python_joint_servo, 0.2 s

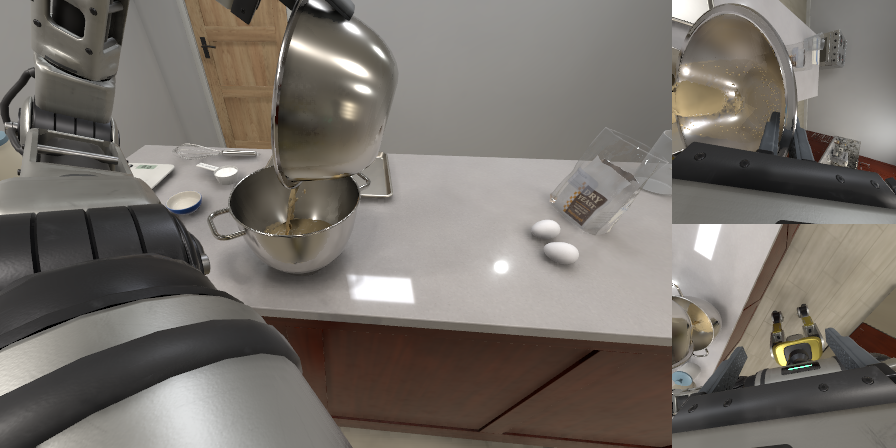R joints 156 8 -102 77 -26 104 -110, 279 12 447, 0 0 -100, 0 -100 0, 110. L joints -20 85 80 117 116 -89 72, 331 341 409, 69 -43 -57, 25 -60 76, 13. Torso joints 460. Camera 95 64 427, 49 57 -66, 76 -65 0
right.servo_j([2.720, 0.137, -1.786, 1.340, -0.455, 1.814, -1.924])
right.gripper.move(0.110)
left.servo_j([-0.352, 1.480, 1.398, 2.046, 2.032, -1.552, 1.264])
left.gripper.move(0.013)
torso.move(0.460)

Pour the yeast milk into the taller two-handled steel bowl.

right.servo_j([2.720, 0.138, -1.786, 1.341, -0.455, 1.813, -1.924])
left.servo_j([-0.335, 1.425, 1.406, 2.040, 2.053, -1.535, 1.240])
left.gripper.move(0.000)
